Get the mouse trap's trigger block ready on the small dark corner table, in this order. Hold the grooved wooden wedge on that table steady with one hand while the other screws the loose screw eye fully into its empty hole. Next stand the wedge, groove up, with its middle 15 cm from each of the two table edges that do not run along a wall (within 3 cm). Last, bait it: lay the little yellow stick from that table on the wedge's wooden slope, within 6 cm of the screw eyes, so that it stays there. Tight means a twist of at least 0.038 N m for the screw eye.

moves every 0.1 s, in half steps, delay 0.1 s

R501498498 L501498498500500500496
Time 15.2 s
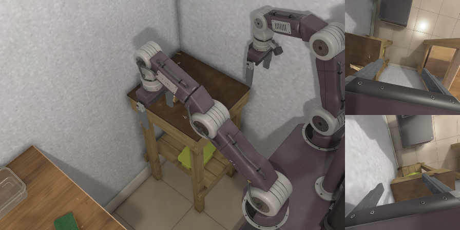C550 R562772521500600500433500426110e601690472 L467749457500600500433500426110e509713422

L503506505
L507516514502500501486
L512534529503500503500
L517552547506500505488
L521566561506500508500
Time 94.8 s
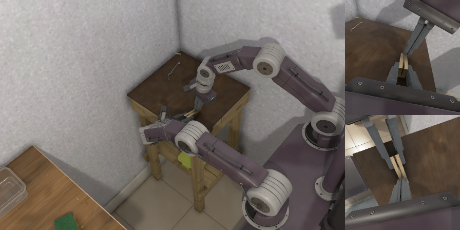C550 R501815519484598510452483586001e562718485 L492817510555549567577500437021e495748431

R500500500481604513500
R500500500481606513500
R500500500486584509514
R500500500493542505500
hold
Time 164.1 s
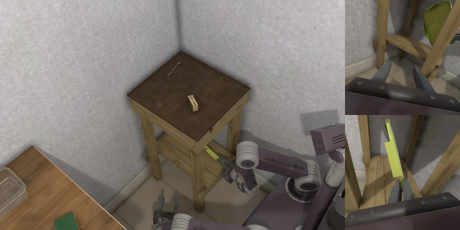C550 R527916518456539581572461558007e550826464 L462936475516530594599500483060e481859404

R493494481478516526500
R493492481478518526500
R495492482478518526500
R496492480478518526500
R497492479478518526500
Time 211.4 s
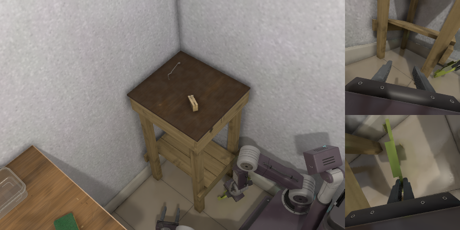C550 R540979501488594533555534423007e555852476 L462965475516531594599500483060e481888404

R494456489
R496462489502500501500
R498474493
R500486497
hold
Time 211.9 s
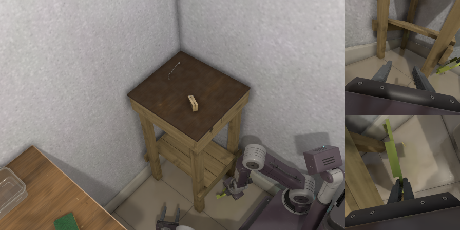C550 R538970499487593533555535424007e559844472 L462965475516530594599500483060e481888404

R500498500
hold
hold
R502492494502500501500
R505486486
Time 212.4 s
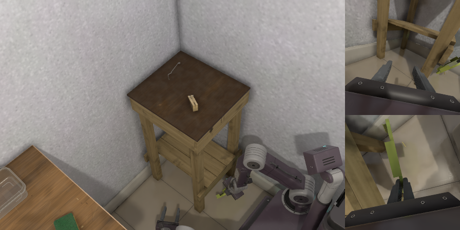C550 R538969499487593533555535424007e560843472 L462965475516531594599500483060e481888404

R505480476502500501500
R505478473503498503500
R506482478
R503486484
hold
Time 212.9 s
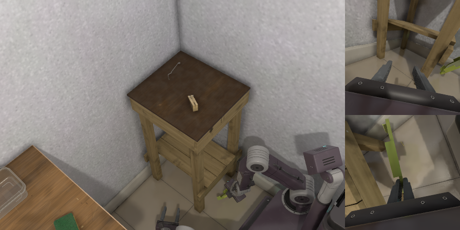C550 R539965493485592535555537425007e562839467 L462965475516530594599500483060e481888404

hold
hold
hold
hold
R500490500e500492500 L503490500e500494500
R500478500e500478500 L503476500e500480500
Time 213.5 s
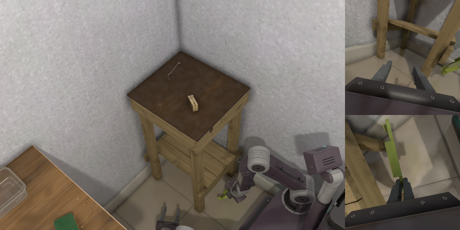C550 R539963492485593535555537425007e562838466 L462965475516530594599500483060e481888404

R501462498e500464500 L500460500e500466500
R503450500e503452500 L500450500e500454500
R500440500e508444499 L500440500e500444500
R500448500e506450500 L500446500e500450500
R500456500e500458500 L500454500e500458500
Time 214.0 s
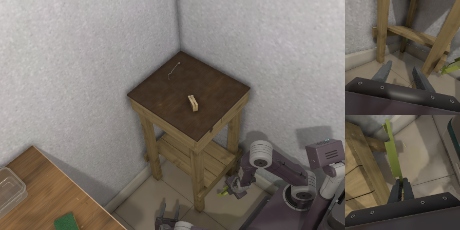C550 R539952492485593535555537425007e563828466 L462953475516530594599500483060e481878404

R502460501e497460500 L502460501e500464500
R502456501e499458502 L503456500e500460500
R502456501e499458502 L501456498e500460500
R500454500e500456500 L500454500e500458500
R500456500e498458499 L500456500e500460500
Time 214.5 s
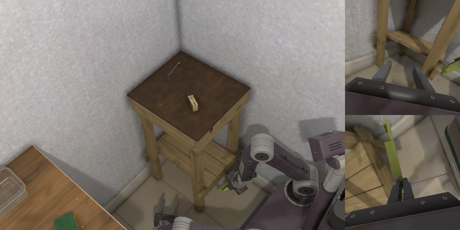C550 R539941492485593535555537425007e564817466 L462942475516531594599500483060e481866404

R501464498e493464502 L502462501e500466500
R501478498e489478501 L500476500e500480500
hold
L501498498
hold
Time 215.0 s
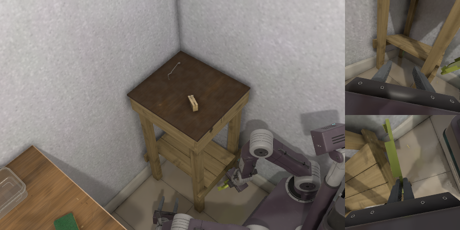C550 R539935492485593535555537425007e562810466 L462936475516531594599500483060e481859404

hold
R502498501
R502496501
R500484500
R500468497
R497440495502502501500
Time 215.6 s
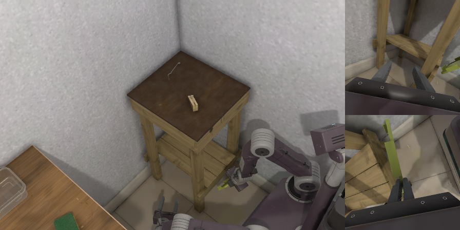C550 R539933492485593535555537425007e563809466 L462936475516531594599500483060e481859404

R494416495503500503500
R487412497509494502500
R479422500514488499500
R472440505521482497500
R469454508527476497500
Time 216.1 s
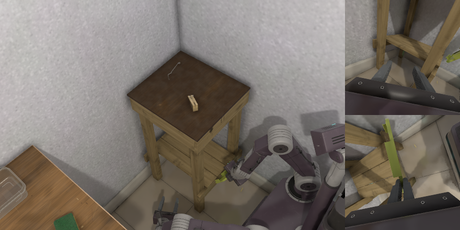C550 R536914491483590541558543431007e577797461 L462936475516530594599500483060e481859404

R470468513528474495500
R471480515527474494500
R477490514526474491500
R483494514526474488500
R487500515526474485500
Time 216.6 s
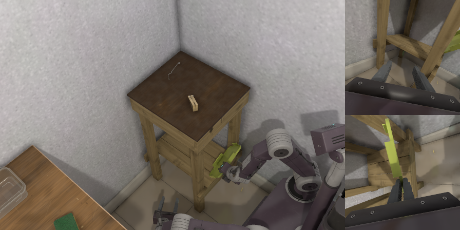C550 R528908495477579556575552458007e576798457 L462936475516531594599500483060e481859404

R489502519525474487500
R489504519525474487500 L502498501
R491506519525474487500
R491508519524474484500
R493508520524474484500
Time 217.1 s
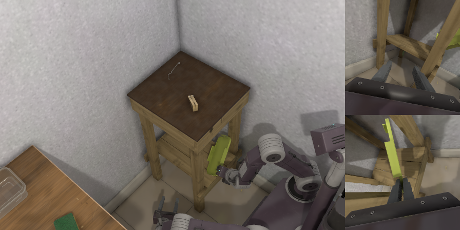C550 R525909500472568568589545492007e567804455 L462936475516531594599500483060e481859404

R496506520524476481500
R497506521524478481500
R497508521524480479500
R500508521524480479500
R500508521524478479500
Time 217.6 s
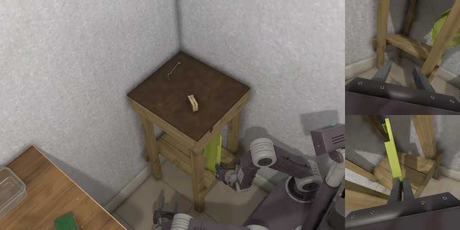C550 R524912505469559575594529516007e562809455 L462936475516531594599500483060e481859404

R502506523524478479500
R503506521524480479500
R503506521524480479500
R504506522523480477500
R506506521523482477500
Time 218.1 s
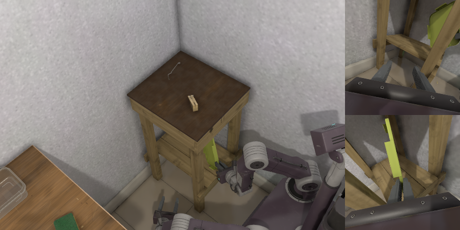C550 R524914511465549580592503538007e556816456 L462936475516531594599500483060e481859404

R507506519524482476500
R507504519524482476500
R508504521522482474500
R510504519522484474500
R510504519524484476500
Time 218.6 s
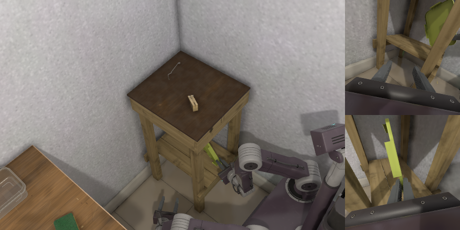C550 R526916516462541583582474551007e551823460 L462936475516531594599500483060e481859404

R510502519524482476500
R510504516522484474500
R510504516522486474500
R510502516525486474500
R510502516525486474500
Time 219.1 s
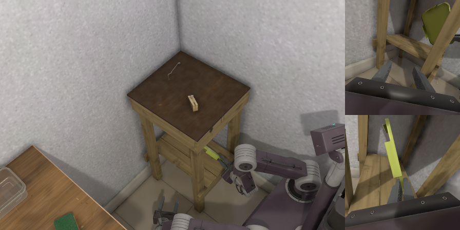C550 R528917521458532585563442552007e547832465 L462936475516531594599500483060e481859404

R511502515525488474500
R511502512524488473500
R509504511524488473500
R509504511525488474500
R511506509525488474500
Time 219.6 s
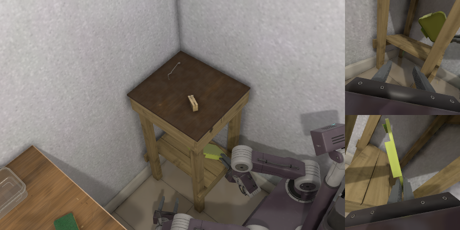C550 R530918525456525586542421544007e545838468 L462936475516531594599500483060e481859404

R512508508525490474500
R514512505528492474500
R514516502530494475500
R514518499528496477500
R513518498527496476500
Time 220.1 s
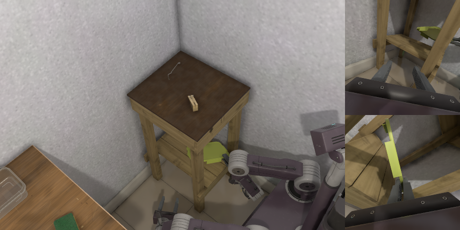C550 R534922526454513588516404523007e543853470 L462936475516531594599500483060e481859404

R508512497517496483500
hold
hold
hold
R507508498512498492500
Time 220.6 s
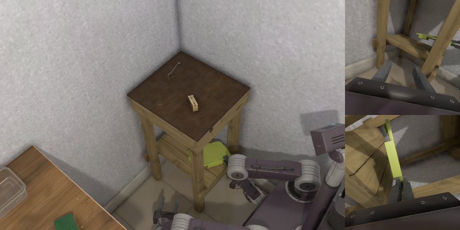C550 R535924525454510588508402515007e543858470 L462936475516531594599500483060e481859404

R512522495523498483500
R515544489528500490500
R516558485523502501500
R515550486516502506500
R509532489509500505500
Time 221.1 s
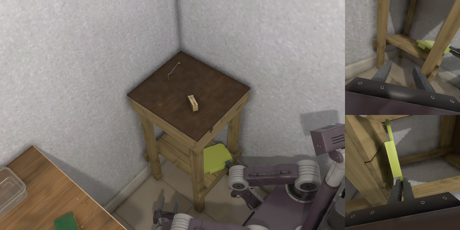C550 R538934523454495589502400496007e545879465 L462936475516531594599500483060e481859404

R505514494504500501500
R501504498502500501500
hold
hold
hold
R501502498494500498500
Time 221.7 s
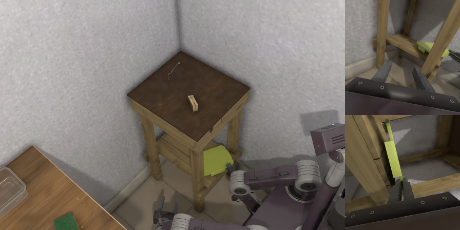C550 R538936522454493589503400493007e546883464 L462936475516531594599500483060e481859404

R501506498491500495500
R501510498493500496500
R500512500496500499500
R502512501497500500500
R502510501498500499515
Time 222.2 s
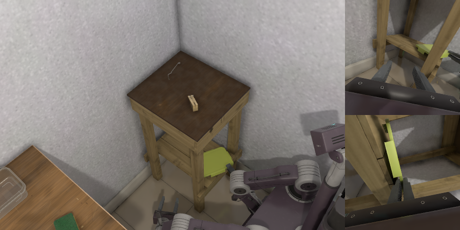C550 R538938522454498589501400498007e545881464 L462936475516531594599500483060e481859404

hold
hold
hold
R501498498
R505500491496500499500
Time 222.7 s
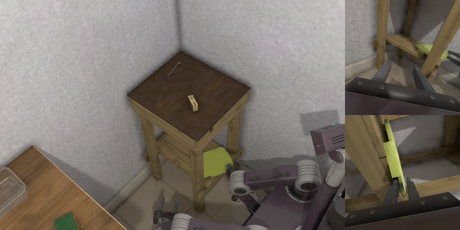C550 R538940522454499589500400499022e545882464 L462936475516531594599500483060e481859404

R510500482490502496500
R514498475482504493500
R514498475478504489500
R509498484485502492500
R504498495494502498500
